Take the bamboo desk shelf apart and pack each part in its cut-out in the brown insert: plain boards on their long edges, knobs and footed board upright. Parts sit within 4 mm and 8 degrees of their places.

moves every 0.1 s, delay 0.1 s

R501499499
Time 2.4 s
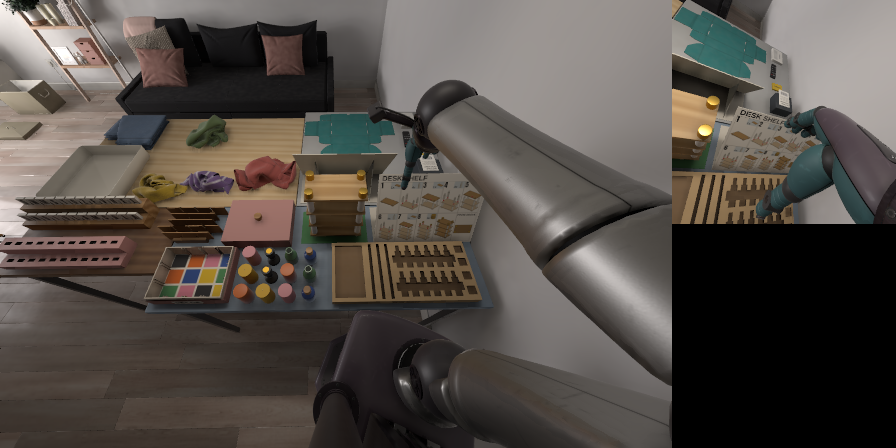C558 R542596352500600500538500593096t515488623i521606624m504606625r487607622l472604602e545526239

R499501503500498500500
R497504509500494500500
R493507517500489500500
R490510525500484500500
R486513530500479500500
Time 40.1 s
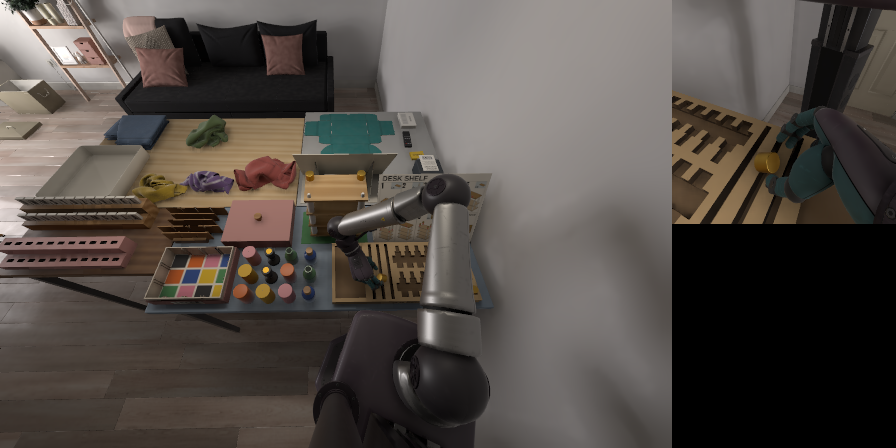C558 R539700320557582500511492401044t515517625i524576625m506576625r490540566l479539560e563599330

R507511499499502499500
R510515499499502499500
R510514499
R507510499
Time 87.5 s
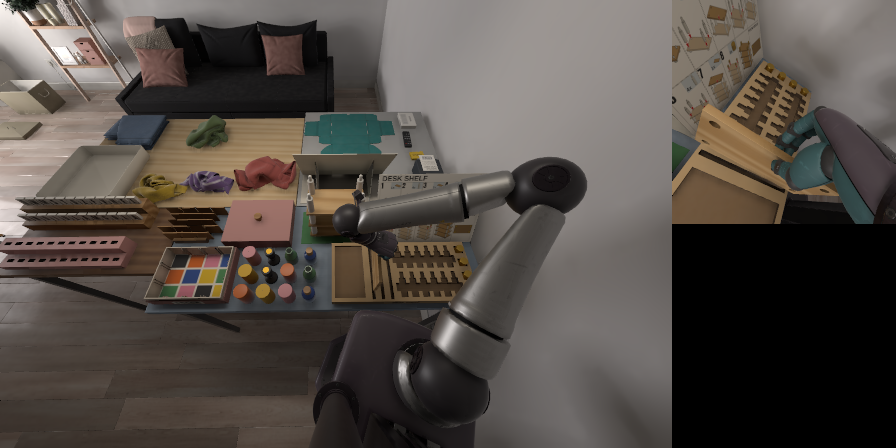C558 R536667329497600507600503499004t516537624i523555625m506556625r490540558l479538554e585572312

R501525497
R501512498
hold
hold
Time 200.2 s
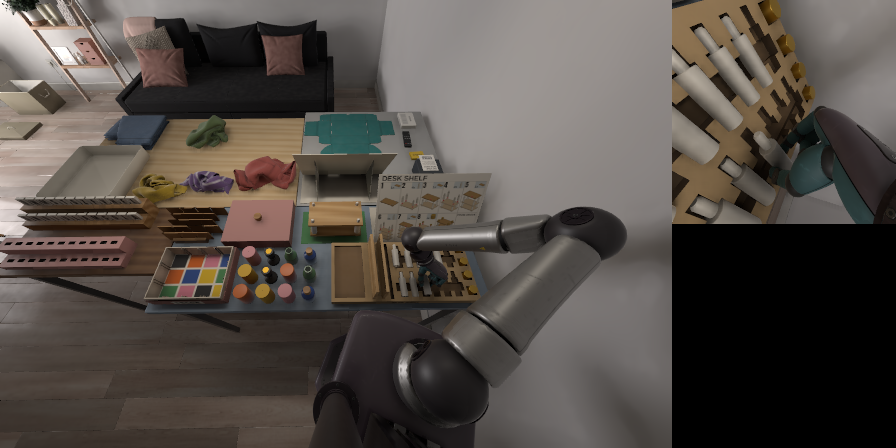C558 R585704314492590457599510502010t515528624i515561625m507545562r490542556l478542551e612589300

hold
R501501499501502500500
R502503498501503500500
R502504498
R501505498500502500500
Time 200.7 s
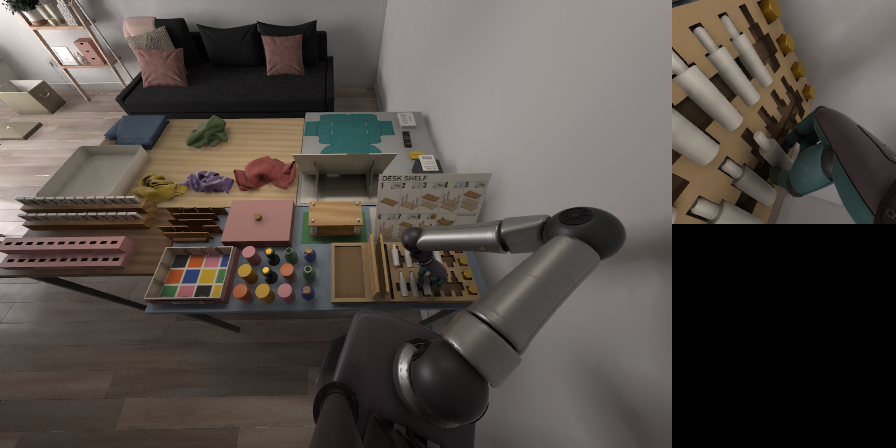C558 R585704314491590457599510501010t515528624i515561625m507545562r490542556l478542551e612589300

R500505498
R500505497
R500506498498500500500
R500506499497500500500
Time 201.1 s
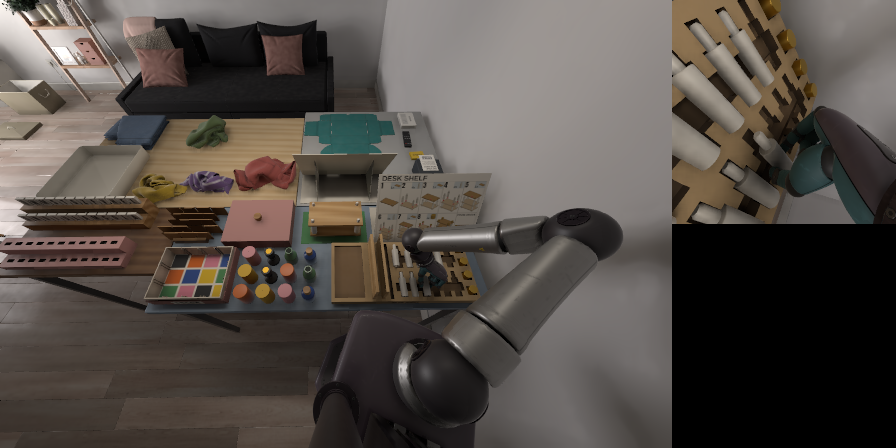C558 R585706313490590457599510499010t515528624i515561625m507545562r490542556l478542551e612591300

R500507500495500500500
R500507501495500500500
R500507500495500500500
R500505500496500500500
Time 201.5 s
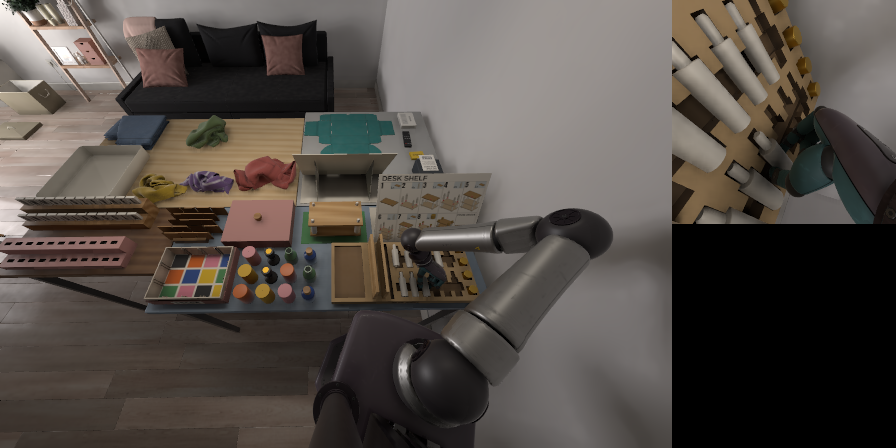C558 R585708313490588453599510499010t515528624i515561625m507545562r490542556l478542551e611593302

hold
hold
hold
Rt502514496i502488496r500501500
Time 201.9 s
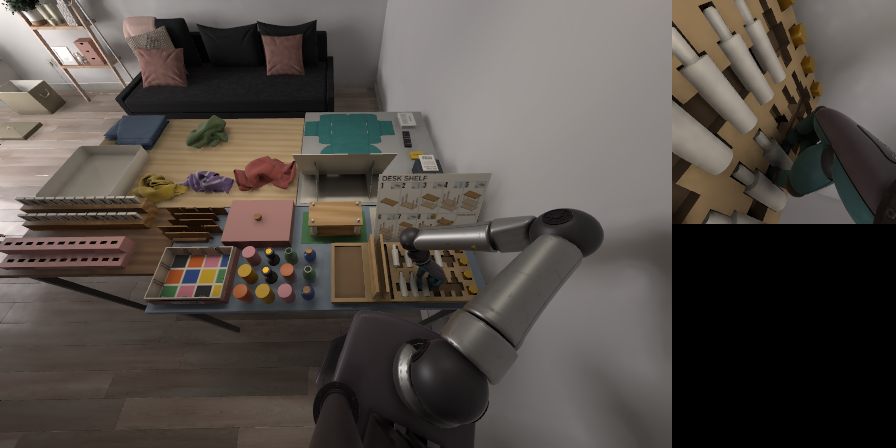C558 R585710313490586450599510499010t515528624i515561625m507545562r490542556l478542551e611595303

Rt501506499i501495499
Rt500499500i500501500r500499500
Rt500497500i500502500r500499500
Rt500496500i500503500
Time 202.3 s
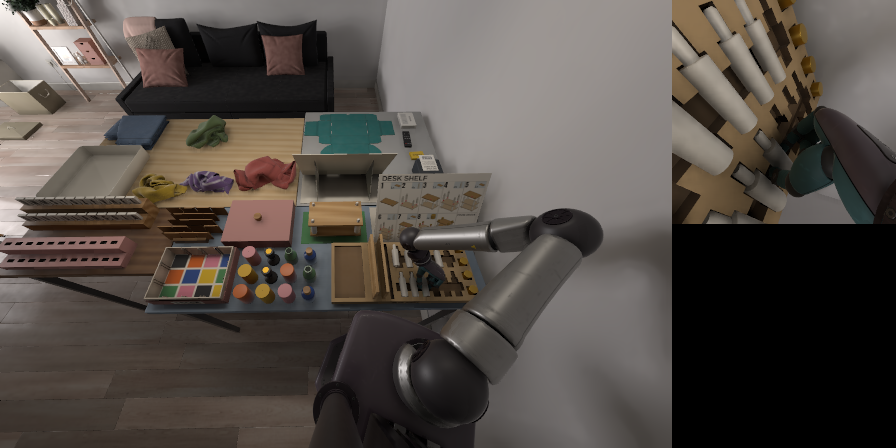C558 R585710313490586450599510499012t515527624i515563626m507545562r490542556l478542551e611595303

Rt500497500
Ri500503500m500500501
hold
R500499499
R500491501
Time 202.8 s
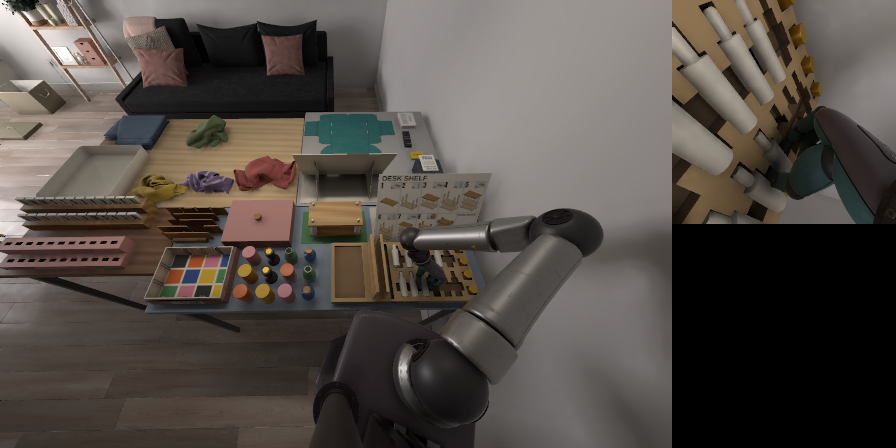C558 R585710313490586450599510499017t515524624i515566626m507545563r490542556l478542551e611595303

R500481504
R499465510502502501500
R497452516504504502500t500502500i500501500m500499504r500499504l501498502e502468482
R491445521507507504500m500498507l500499503e502463478
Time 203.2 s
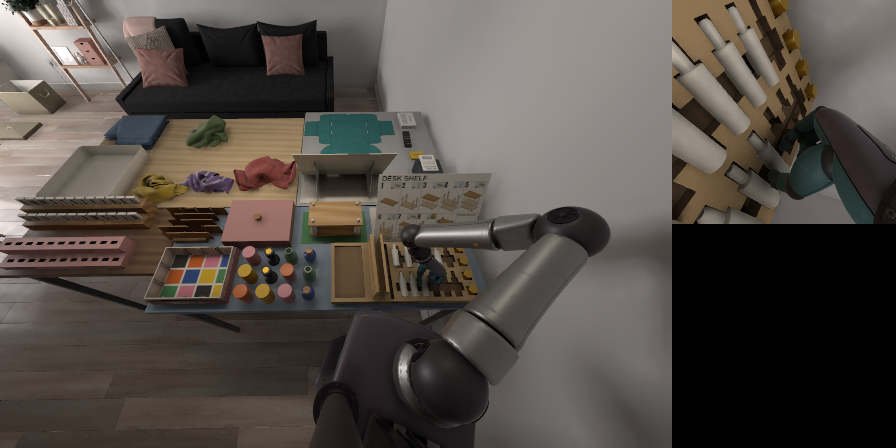C558 R585705315490586450599510498018t515524624i515567626m507545563r490542556l478542551e611591302

R484445525510511506500m500498508r500499507l501498506e502465476
R477453526513515508500m500498504
R473463526515517509500m500499503r500500504l500500503
R471474524516518510500m500500502r500500502l500500502
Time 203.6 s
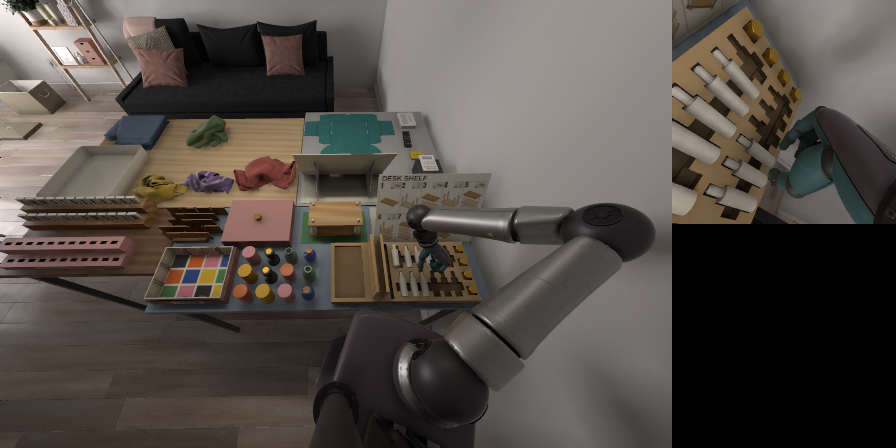C558 R581688323481590461598516489015t515525624i515568626m507543571r490540563l479539557e611580295

R470481523517518510500r500500502l500500502
R470487521517518510500m500501502
R469490520517518510500
R469492519517518510500
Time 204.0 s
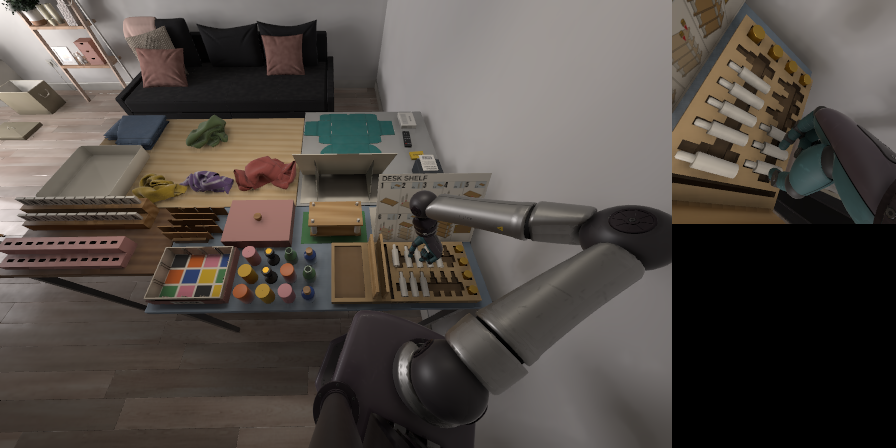C558 R571681331465592483592530474015t515526624i515568626m507543573r490540566l479539559e612576290

R469493518517518510500
R469493516517518510500
R469494514517517511500
R468495513517517511500e504501495
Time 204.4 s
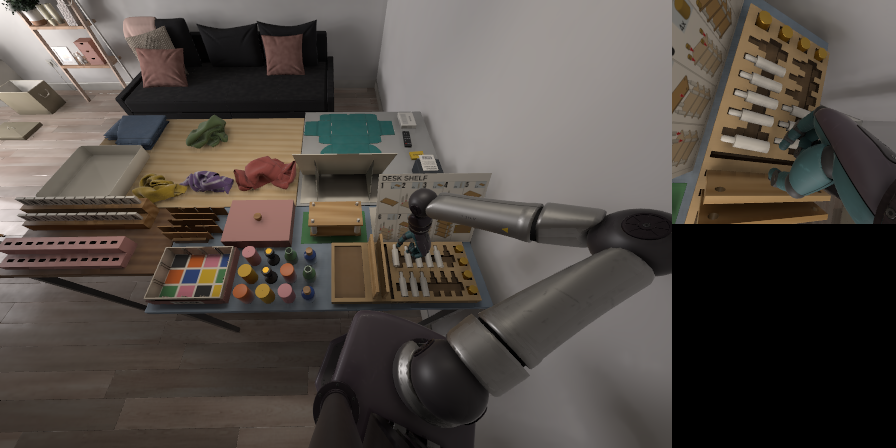C558 R560679339455589508582545464015t515526624i515568626m507543574r490540566l479539559e613575288

R468496511517517511500e503501497
R467496509517518510500e500500500
R468497508517518510500e497497502
R467498507517518510500e493495505
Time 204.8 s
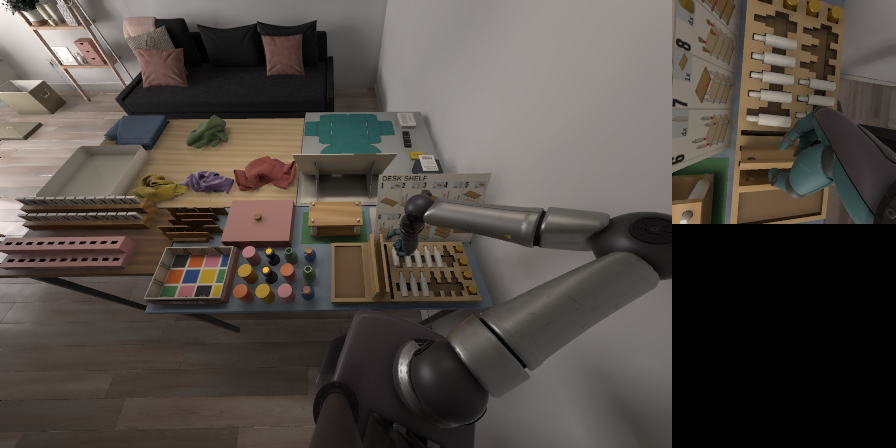C558 R551678343449581530570559460015t515526624i515568626m507543574r490540566l479539559e614575287

R467498505517518510500e490495509
R467499503517518510500
R467499501517518510500
R466500500516518511500
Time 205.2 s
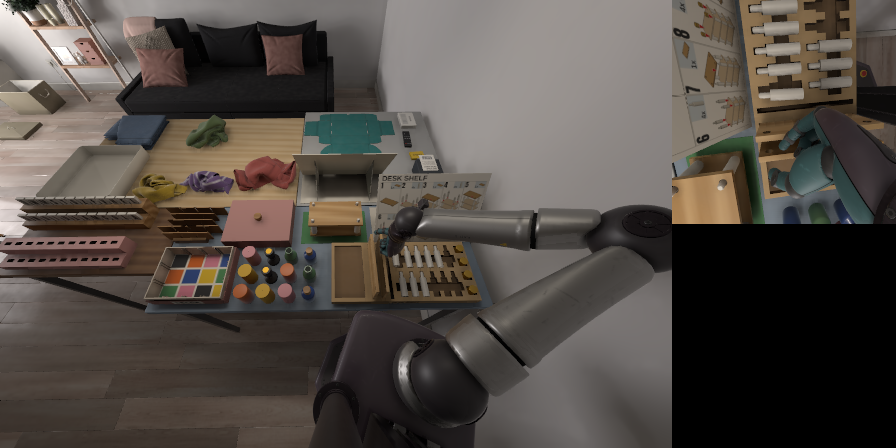C558 R540676347450566557553575460015t515526624i515568626m507543574r490540566l479539559e611573290

R465501498516518511500e493521527
R465502497516518511500e495535532
R465502496517518510500e494546537
R465501496518518510500
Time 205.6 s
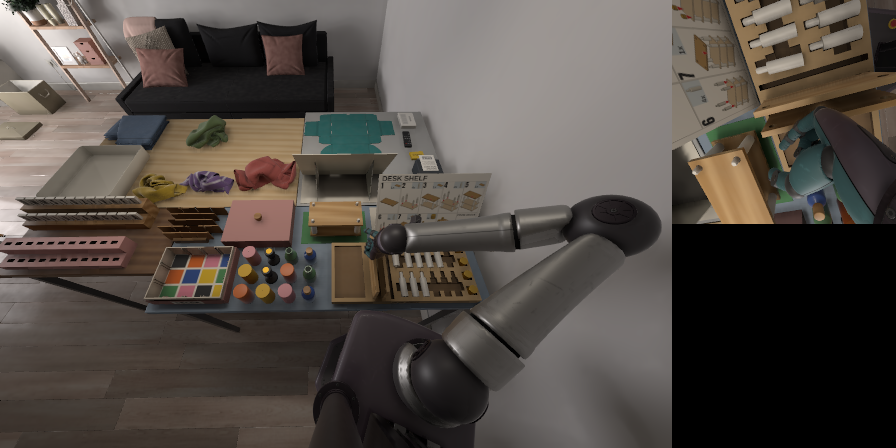C558 R529677348457549576537586466015t515526624i515568626m507543574r490540566l479539559e608578298

R465501495518518511500
R465502496518518511500
R465503497518518511500
R464506500518518511500
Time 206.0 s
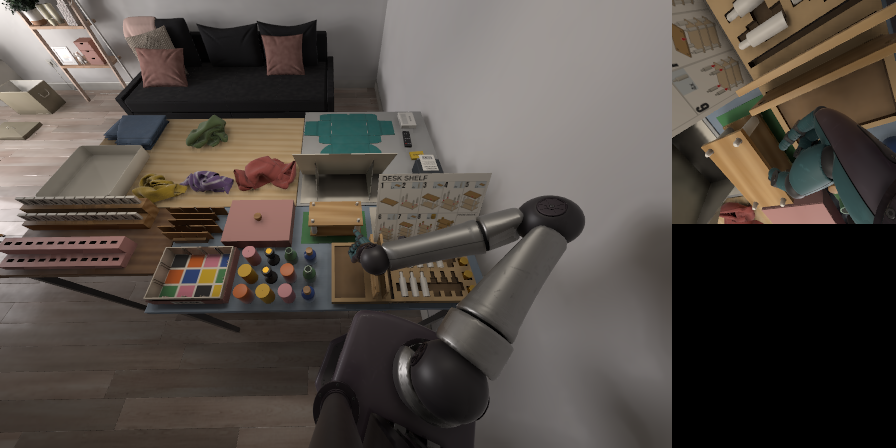C558 R520676347467532589524594475015t515526624i515568626m507543574r490540566l479539559e603595311

R464509504517519511500
R466514512516518510500
R468520520515517509500
R475523526512513507500
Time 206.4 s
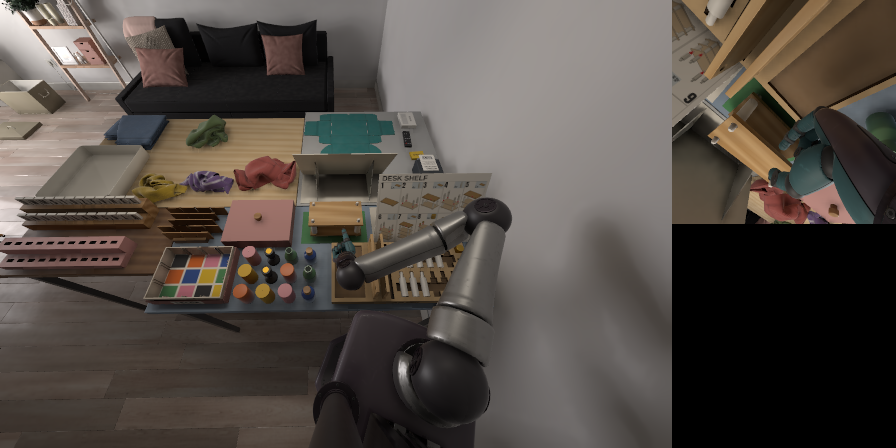C558 R508678349486509599507599492015t515526624i515568626m507543574r490540566l479539559e587613324

R484522527509508505500
R492516521
hold
hold
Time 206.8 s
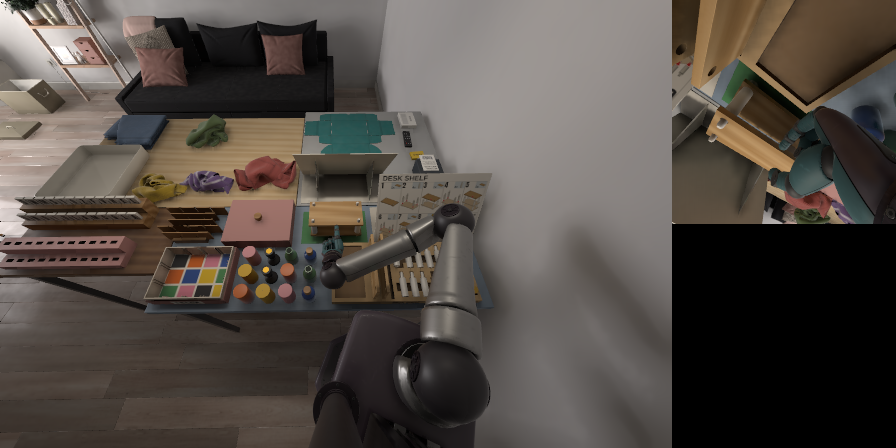C558 R502684357497497600501600503015t515526624i515568626m507543574r490540566l479539559e577624328

R500501501500500500500
hold
hold
hold
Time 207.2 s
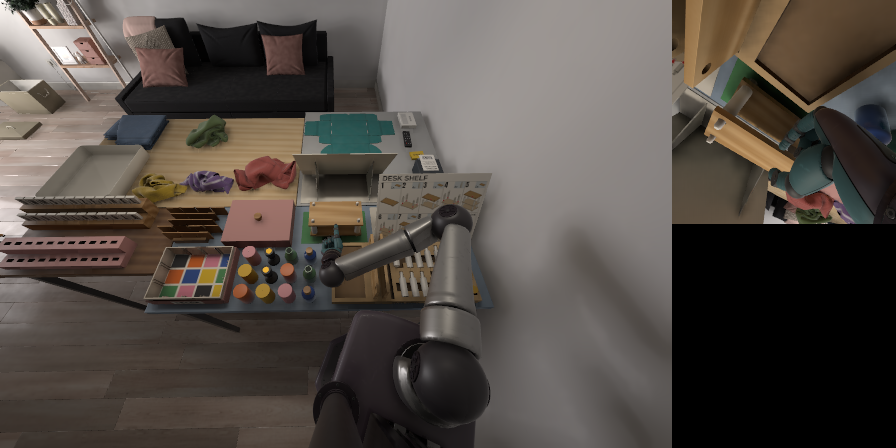C558 R501686359498496600500600504015t515526624i515568626m507543574r490540566l479539559e576624328

Rt500498500i500503500m499500502
Rt500489502i500514502m499500514
Rt500475501i503526501m498516536
Rt500468499i505528499m498548547
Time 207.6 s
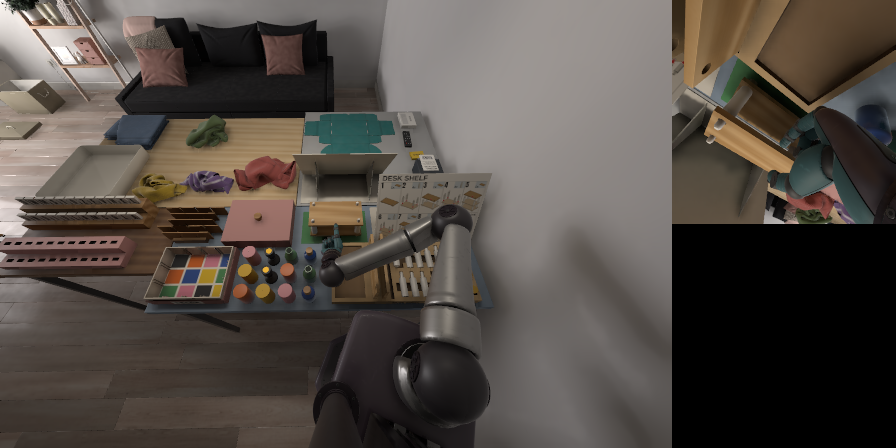C558 R501686359498497600500600503025t515520626i515577627m506542582r490540566l479539559e576624328

Rt500473497i505522497m500560535
Ri506514497m502544515
Rm502524501
hold
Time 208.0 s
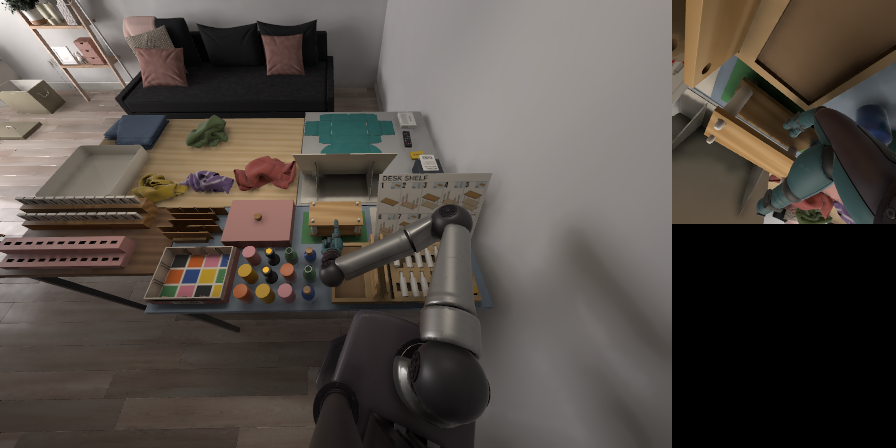C558 R502686359498497600500600503096t515489623i522604625m506600625r490540566l479539559e576624328

Rt500501501i501498501m500498500
R500504503t500511501i500485501m500487500
R500511509t500512501
R500517517t500513501i500489500m500488500
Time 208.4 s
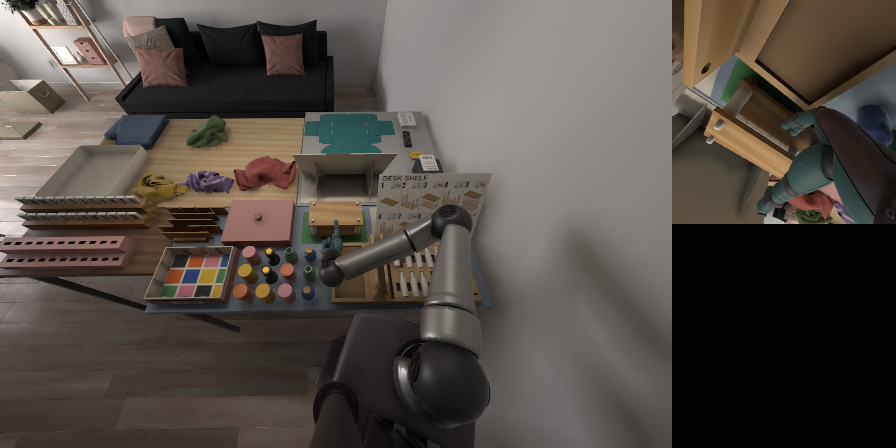C558 R501686359498496600500600504095t515490623i524601626m506600625r490540566l479539559e576624328

R499520524i500490499m500488500
R500516526i500488500m500488500
R500509525t500502498i500488500m500488500
R500503518t500508499i500488500m500488500
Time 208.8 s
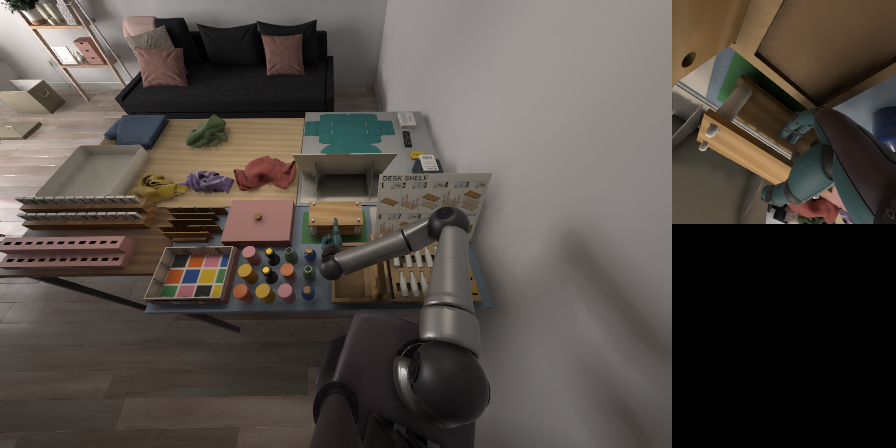C558 R501692366498496600500600504065t515504625i524584625m506584625r490540566l479539559e576627328

Rt500511500i500488500m500488500
Rt500511500i500490500m500493500
Rt500511500i500495500m500495500
Rt500511500i500497500m500497500
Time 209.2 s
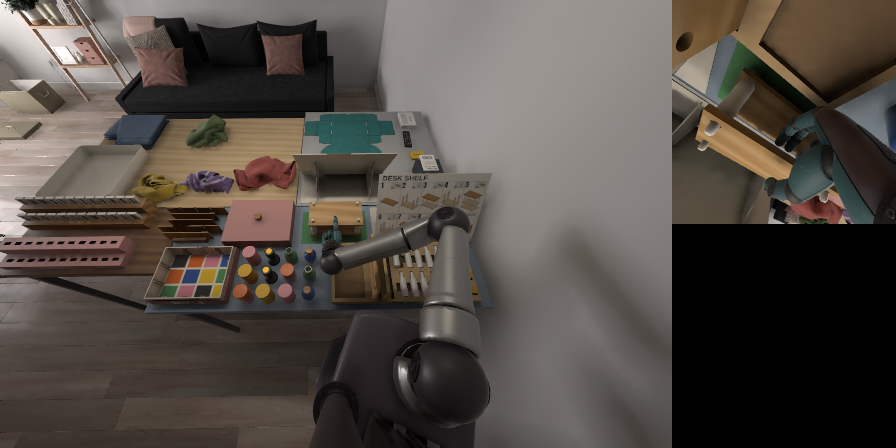C558 R501693371498496600500600504039t515515624i524568625m506570625r490540566l479539559e576626328

Rt500507500i500499500m501500500
Rt500503499i500497499m500497499
Rt500505500i500497500m500497500
Ri500495500m500495500
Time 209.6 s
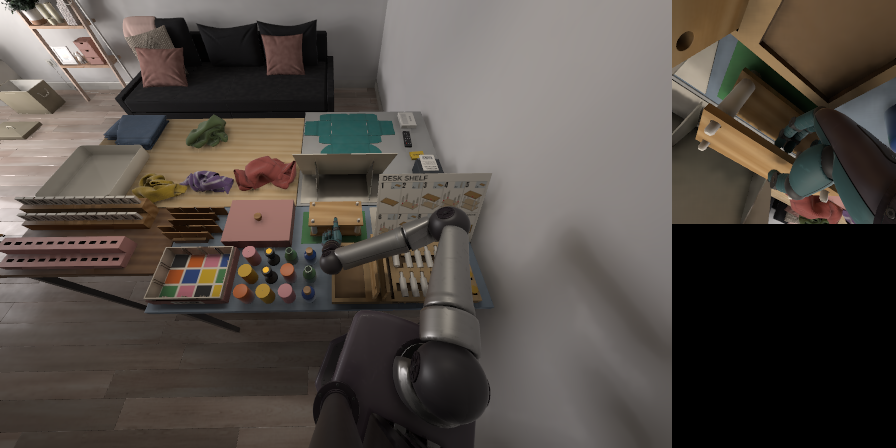C558 R501693371498496600500600504028t515523624i524566625m506567625r490540566l479539559e576626328

hold
Rt500505500i500495500m500495500
Rt500505500i500495500m500495500
Rt500505500i500495500m500495500
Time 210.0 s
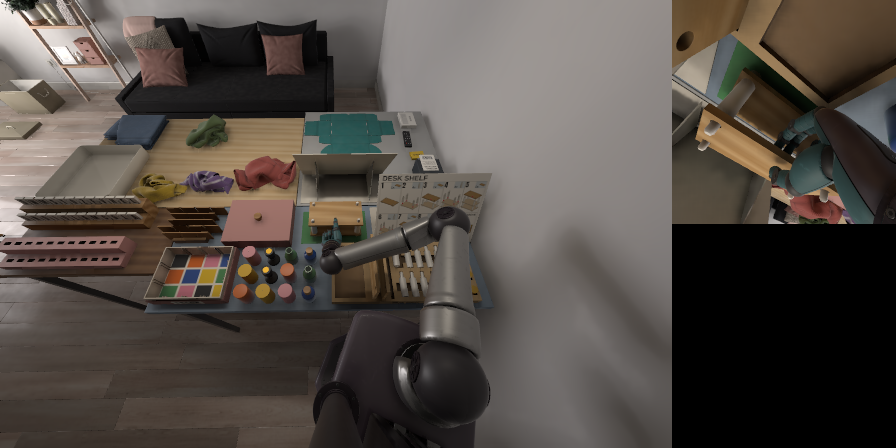C558 R501693371498497600500600504017t515529624i524561625m506562625r490540566l479539559e576626328

Rt500505500i500495500m500495500
Rt500505500i500499500m500495500
Rt500505500m500495500
Rt500503499i499497499m500498499
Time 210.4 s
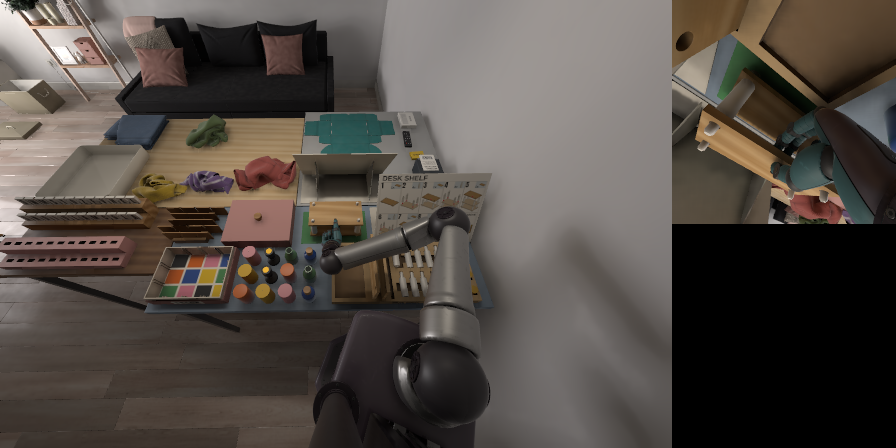C558 R501693371498497600500600503008t515534625i524557626m506557626r490540566l479539559e576626328

Rt502519493i498488496m499491495r500500498l500500499
Rt504533483i496482492m498484490r500500497l500500497
Rt506540477i496479490m498480488l501500497
Ri496479490r500500497
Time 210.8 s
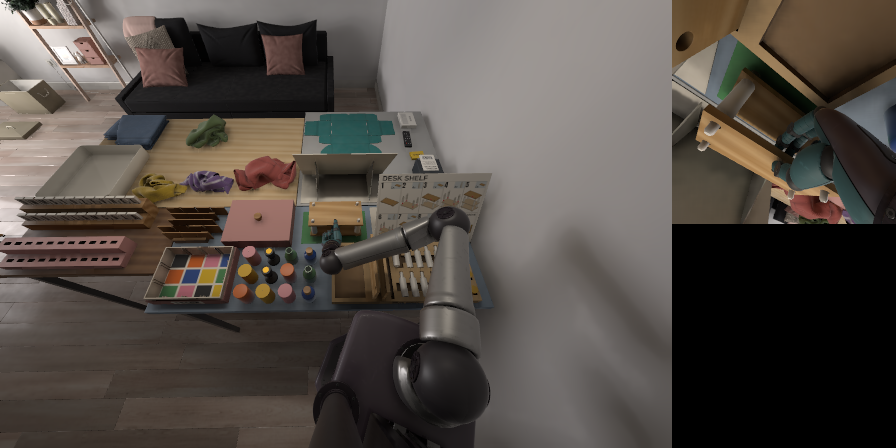C558 R501693371498497600500600503005t515536624i523556625m505556625r490540564l478539558e576626328

Rt507538478r500500497l501501498
Ri498478490l501501498
Rt505537479r500500497l500500498
R501499499l500500498
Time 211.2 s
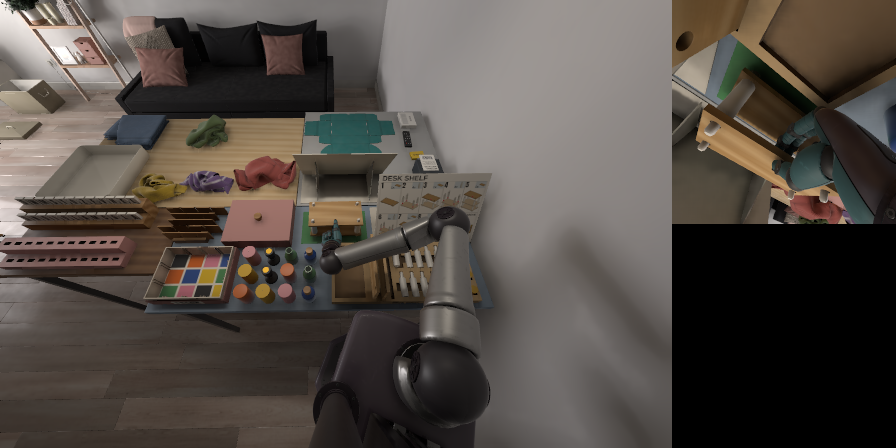C558 R501693371498497600500600503004t516537624i523556626m507556625r490540561l479540555e576626328

Rr500501497l500500498
hold
Rr500501498l500501498
hold
hold
Rr500501499l500501499
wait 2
Rr499501500l502497503
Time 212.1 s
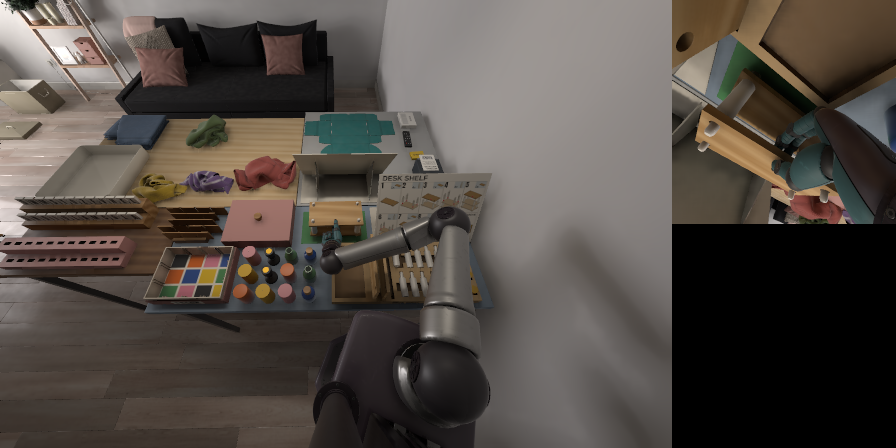C558 R501693371498497600500600503004t516537624i524556626m507556625r490542556l478542551e576626328

hold
hold
Rl501499502
Rl501499501
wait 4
R501494499
R501490499
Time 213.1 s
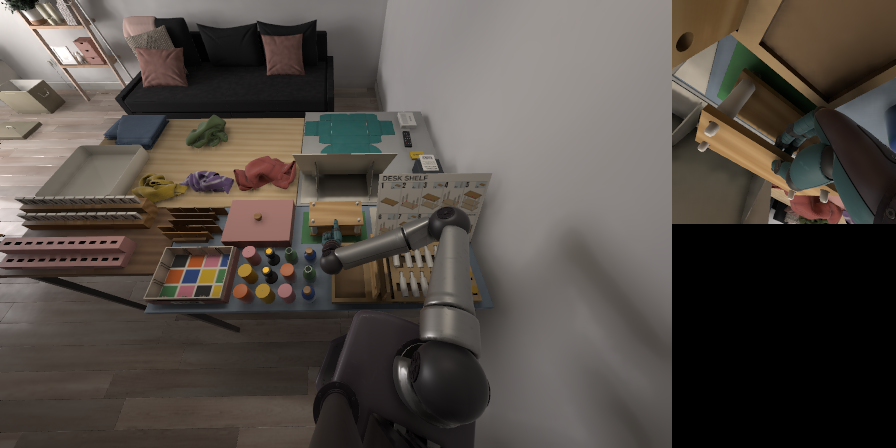C558 R501693371498497600500600503004t516537624i524556626m507556625r490542557l479538554e576626328

R501485499
R501482497
R501476493
R501470486
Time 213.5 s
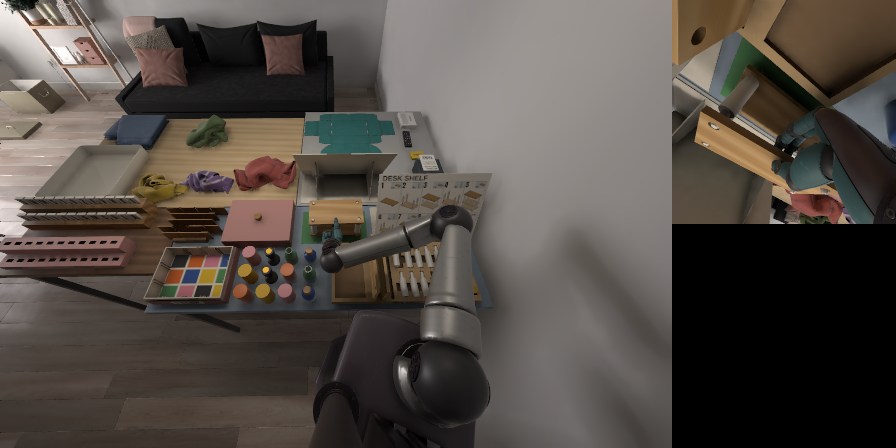C558 R501690371498497600500600503004t516537624i524555626m507556625r490542557l479538554e577624328

R504470470499499498500
R507474456497496496500
R514477454493493492500
R520477461490490488500
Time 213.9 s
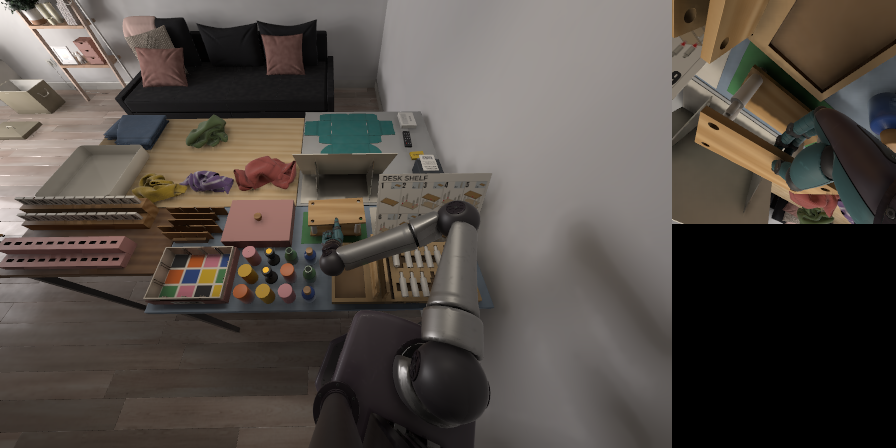C558 R502681363496498600502600502004t516537624i524555626m507556625r490542557l479538554e579619327

R523476471488487486500
R524476478486486484500
R524476483486486484500
R524476485486486484500
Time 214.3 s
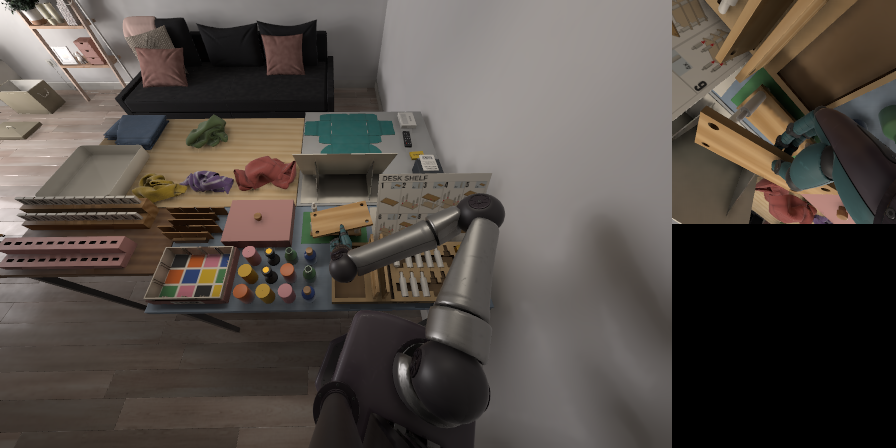C558 R508674353484512598516598490004t516537624i524555626m507556625r490542557l479538554e586607324

R524476487486486485500
R524477488485486485500
R524477488485486485500
R524476488486486484500
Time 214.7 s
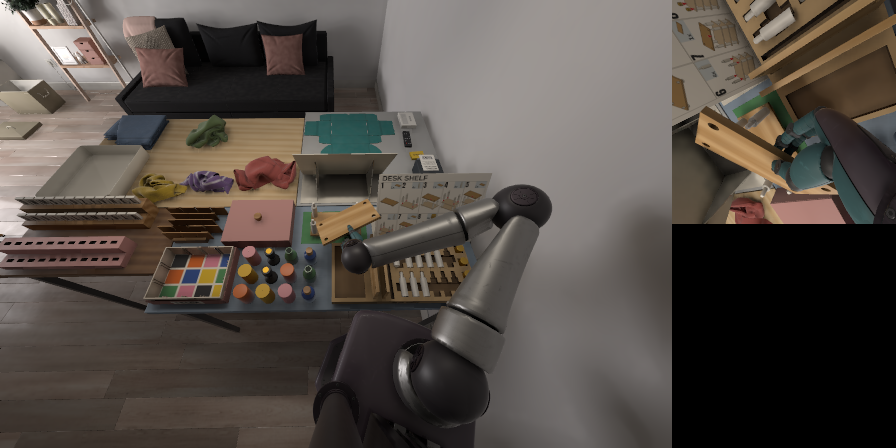C558 R515668349473531591535591479004t516537624i524555626m507556625r490542557l479538554e595591315

R523476488486486484500
R523476488486486485500
R522477489485486485500
R522477489485486485500
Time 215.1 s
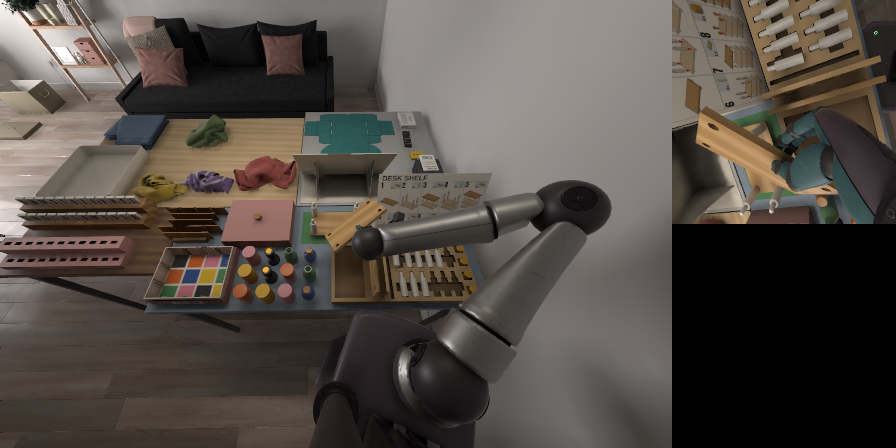C558 R522661345467550580554579472004t516537624i524555626m507556625r490542557l479538554e600578305

R522477489485486484500e510480476
R522477489486485484500e508483478
R522477489486485485500
R522477489486486485500
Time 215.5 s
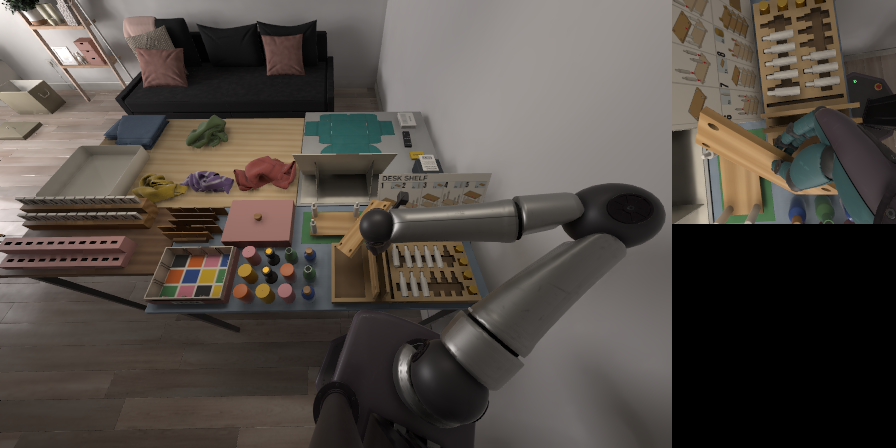C558 R529655341466568565571564470004t516537624i524555626m507556625r490542557l479538554e604570296

R521477489485486484500
R521477490485486484500
R520477490485486484500
R521478490486486485500
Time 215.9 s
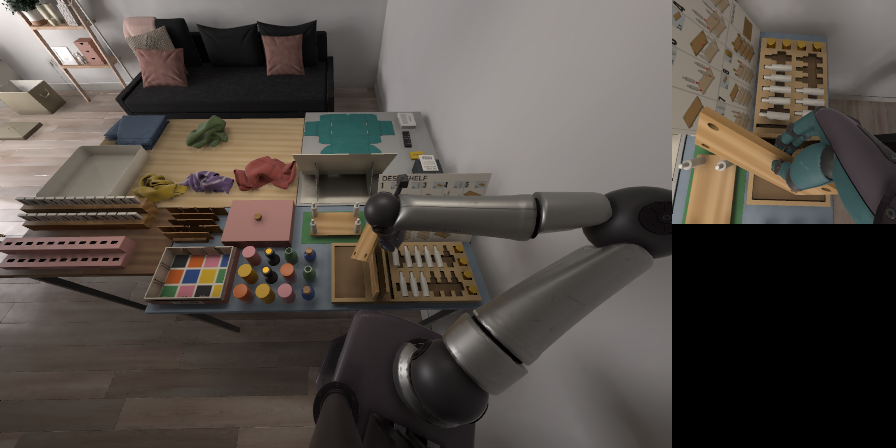C558 R536649338470583547585545474004t516537624i524555626m507556625r490542557l479538554e604566291

R520479489486486485500
R521481489486486484500
R521488489485486484500
R520498489485486484500e489490500
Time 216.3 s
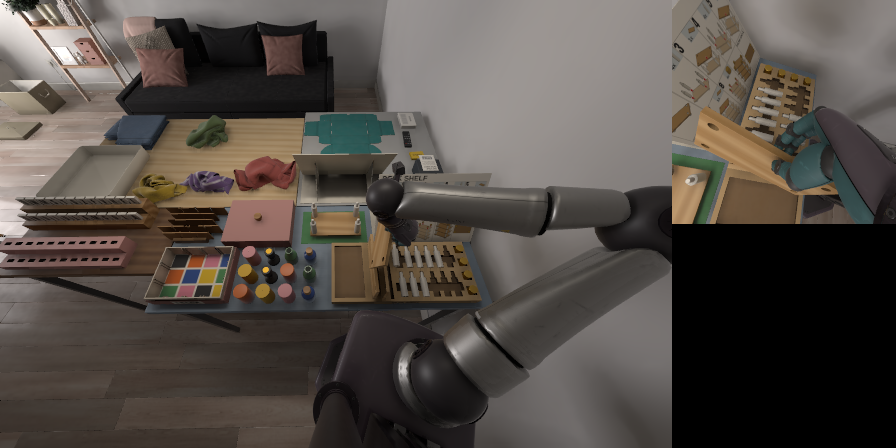C558 R543643334480593529595526482004t516537624i524555626m507556625r490542557l479538554e603562288

R519518490486486485500e484492508
R517537490487487486500
R514554492490490489500
R511564494493493492500
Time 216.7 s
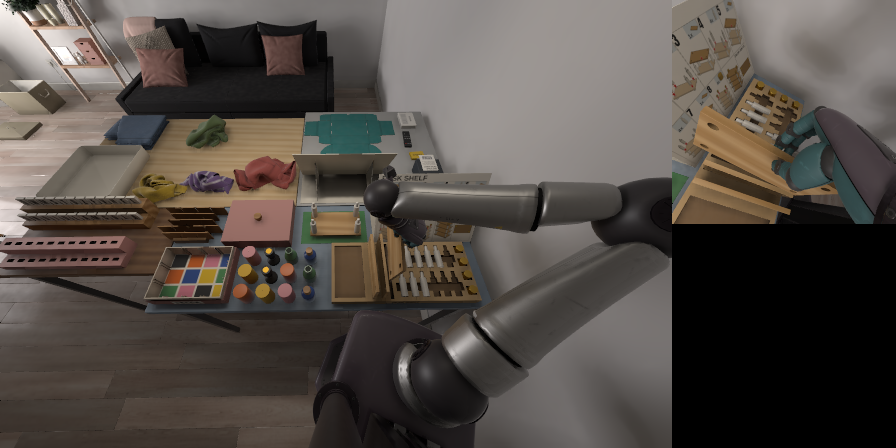C558 R550646331493599512600508495004t516537624i524555626m507556625r490542557l479538554e599560290

R507566495496496495500e492535541
R504563496498497497500
R502553496
R501541497499499499500
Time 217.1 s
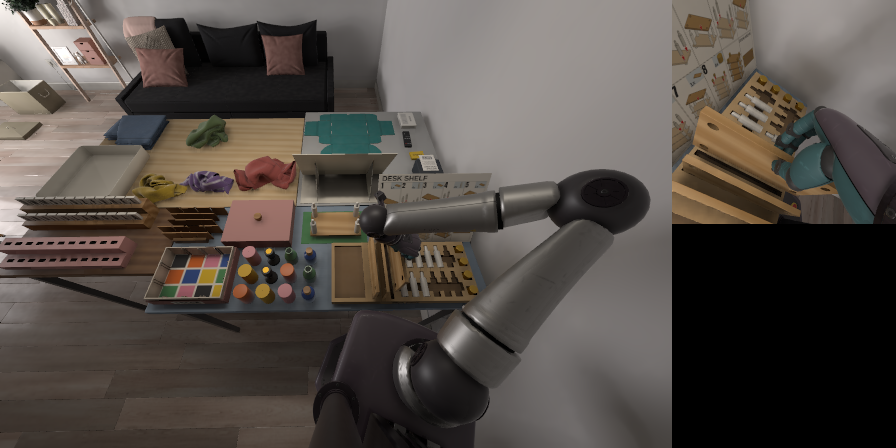C558 R553667329500600505600500501004t516537624i524555626m507556625r490542557l479538554e596569302

R500525498
hold
R500504499
hold
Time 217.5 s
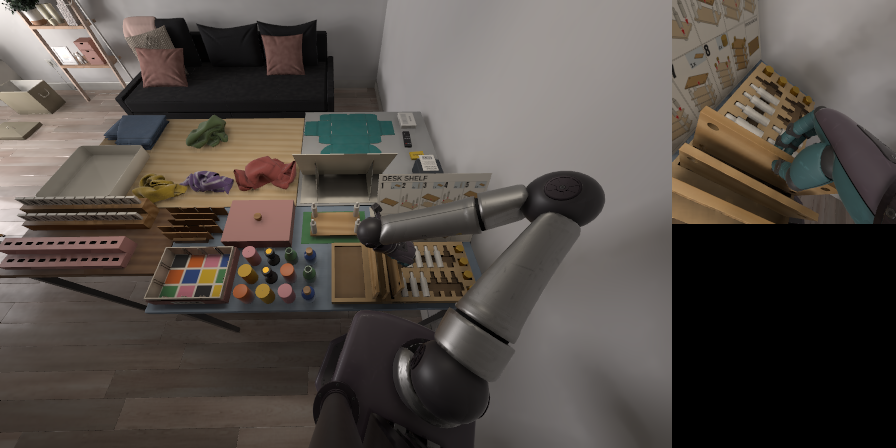C558 R553678329500600504600500502004t516537624i524555626m507556625r490542557l479538554e595576308

hold
hold
R501503497502502500500
R500506496503503499500
hold
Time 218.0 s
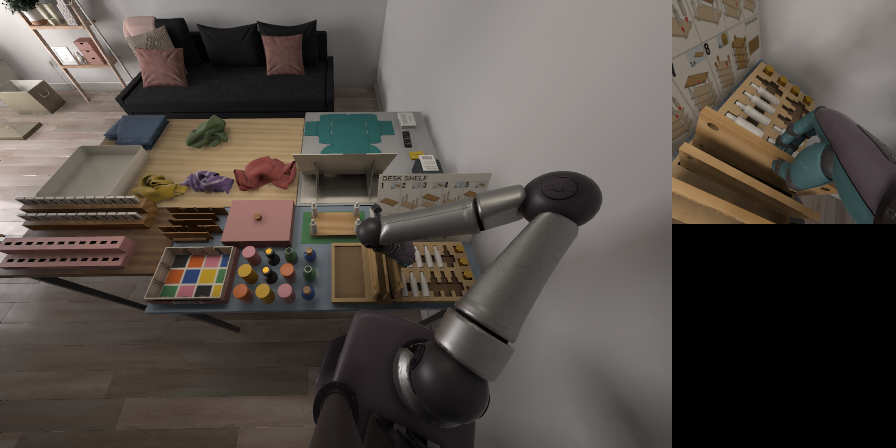C558 R553678329500600504600499502004t516537624i524555626m507556625r490542557l479538554e595576308

R500503498
hold
hold
hold
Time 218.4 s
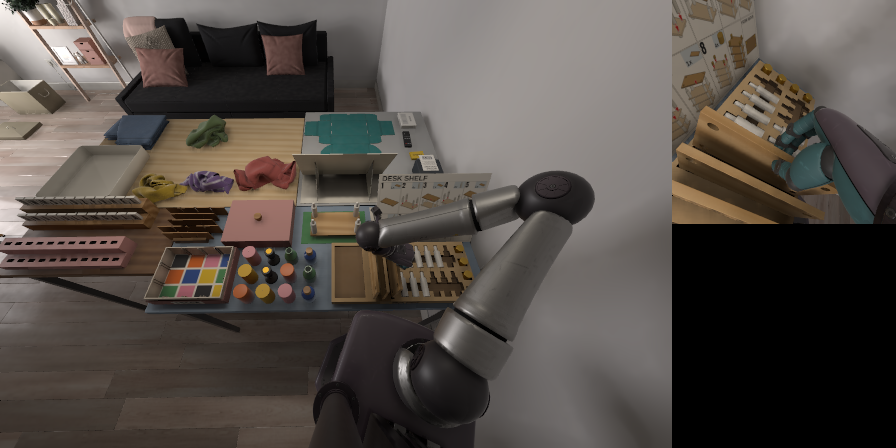C558 R553680328502600507600499499004t516537624i524555626m507556625r490542557l479538554e594577310

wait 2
R500499499
R500501499501500500500
R500504499
R500506498
R500505496
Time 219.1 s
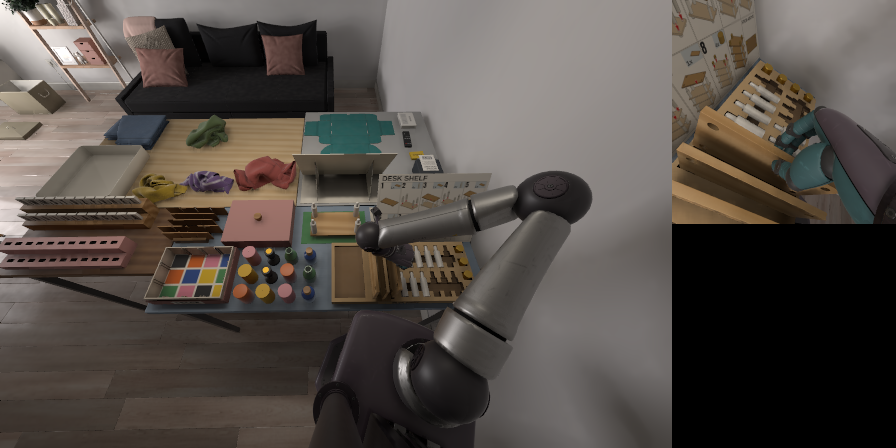C558 R553681328502600507600498499004t516537624i524555626m507556625r490542557l479538554e594578310

R500504495
R501505495
R501506497
R501507498
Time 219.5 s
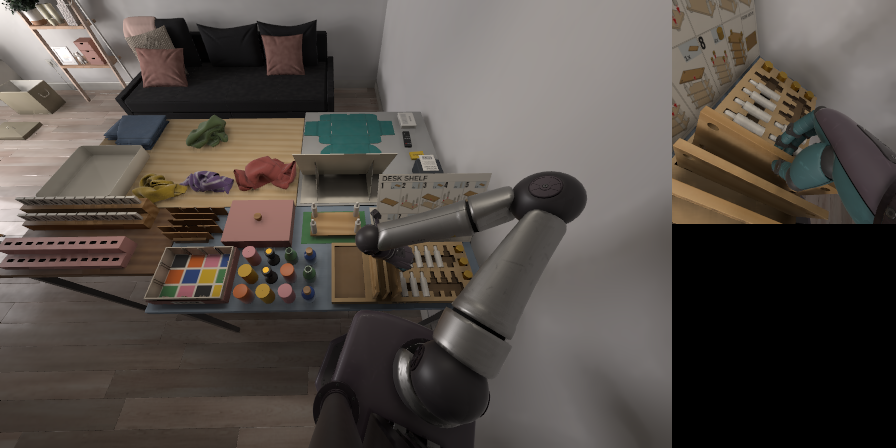C558 R553683327502600507600499499004t516537624i524555626m507556625r490542557l479538554e593579311

R500506499499500500500
R500506500
R500506501498500500500
R500507501e501509504
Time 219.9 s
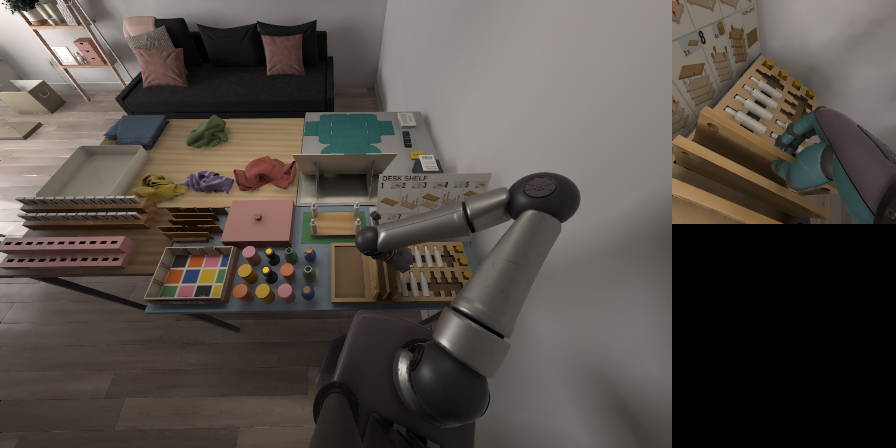C558 R553686327502600506600498499004t516537624i524555626m507556625r490542557l479538554e593581312

R500507501
R501507501499500500500
R501506502498500500500
R500506502
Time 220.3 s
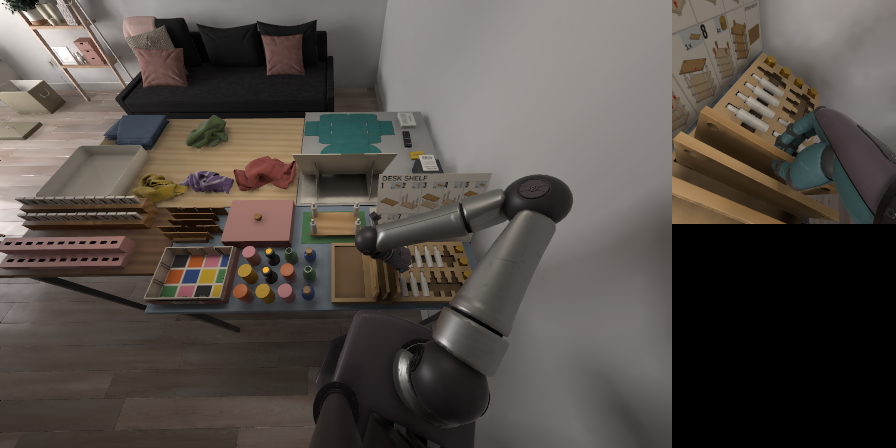C558 R553688328502600505600498499004t516537624i524555626m507556625r490542557l479538554e593583313

R500505501
R500504500499500500500
hold
hold
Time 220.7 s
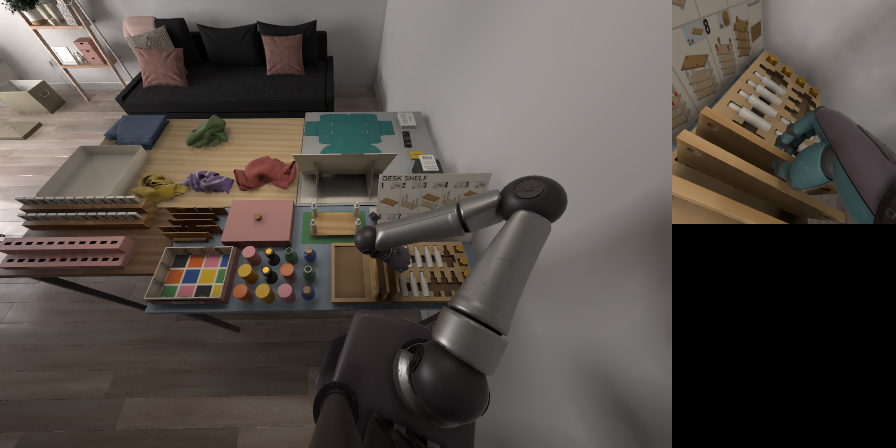C558 R553690329502600503600498499003t516537624i524555626m507556625r490542557l479538554e593585314

hold
Rt502526488i496486494m499487493l500500501
Rt500506498i499497499m500497499l500500501
Rt500498500i500501500m500501500l501500500
Rt500497500i501504500m499504500l501500500
